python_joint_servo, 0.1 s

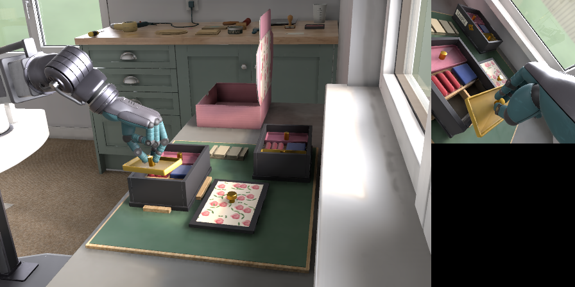R joints 30 102 49 29 -69 -50, 624 -221 134, 12 -4 -99, 95 28 11, 5, tips 15 37 122, 23 54 121, 6 59 123, -8 29 69, -17 31 62. Torso joints 512. Base. Camera 939 -1020 502, -20 90 -38, 98 20 -4
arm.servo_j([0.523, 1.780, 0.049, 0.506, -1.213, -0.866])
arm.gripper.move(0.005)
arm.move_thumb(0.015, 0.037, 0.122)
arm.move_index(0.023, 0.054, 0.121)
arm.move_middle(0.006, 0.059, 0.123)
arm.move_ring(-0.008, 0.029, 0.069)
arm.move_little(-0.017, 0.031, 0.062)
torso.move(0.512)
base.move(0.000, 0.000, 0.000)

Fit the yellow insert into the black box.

arm.servo_j([0.513, 1.768, 0.047, 0.605, -1.237, -1.002])
arm.gripper.move(0.000)
arm.move_thumb(0.014, 0.042, 0.120)
arm.move_index(0.023, 0.053, 0.120)
arm.move_middle(0.006, 0.056, 0.122)
arm.move_ring(-0.008, 0.029, 0.068)
arm.move_little(-0.016, 0.031, 0.063)
